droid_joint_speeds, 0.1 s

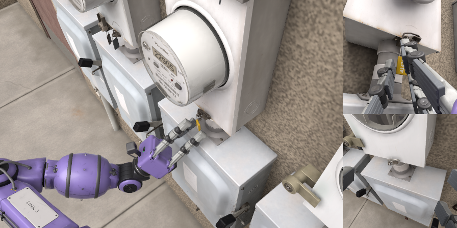R joints 53 107 37 126 120 -80 -119, 330 -176 207, 75 44 -50, 30 -89 -33, 128. L joints 130 136 -145 141 81 60 -170, 413 330 50, 72 -27 64, -55 -78 29, 16. Torso joints 514. Camera 144 -40 726, 31 52 -80, 80 -60 -8

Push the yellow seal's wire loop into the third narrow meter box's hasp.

[-0.04, -0.04, -0.03, 0.03, -0.03, 0.02, 0.00, 0.00, -0.10, -0.08, 0.10, 0.02, 0.10, 0.02, -0.04, 1.00, 0.011]
